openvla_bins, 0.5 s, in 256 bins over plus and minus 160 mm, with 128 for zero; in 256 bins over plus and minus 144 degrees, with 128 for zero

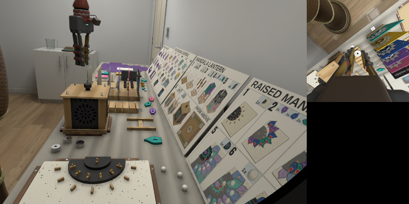R -308 -181 866, -9 93 34, 43 -27 86, 22. Base. Camera 359, 9 -94 -34

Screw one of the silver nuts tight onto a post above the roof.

136 162 43 129 117 124 26 128 128 128
